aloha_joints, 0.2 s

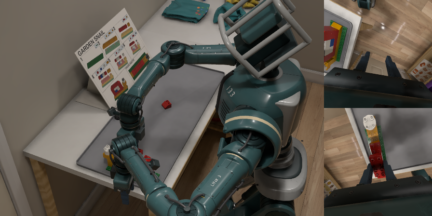R joints 89 -8 -92 72 -90 88 -89, 427 124 129, 0 0 -100, -19 -98 0, 30. L joints 95 73 -96 120 90 -88 -131, 381 315 140, 0 1 -100, -4 100 1, 46. Torso joints 356. Base. Camera 73 1073 1188, 19 -73 -65, -97 -25 -1
[1.653, 1.268, -1.675, 2.087, 1.574, -1.541, -2.282, 0.42, 1.559, -0.139, -1.603, 1.252, -1.571, 1.542, -1.559, 0.28, 0.356, 0.000, 0.000, 0.000]

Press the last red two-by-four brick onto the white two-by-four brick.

[1.653, 1.268, -1.674, 2.088, 1.574, -1.541, -2.281, 0.42, 1.541, -0.141, -1.625, 1.267, -1.587, 1.527, -1.532, 0.18, 0.356, 0.000, 0.000, 0.000]
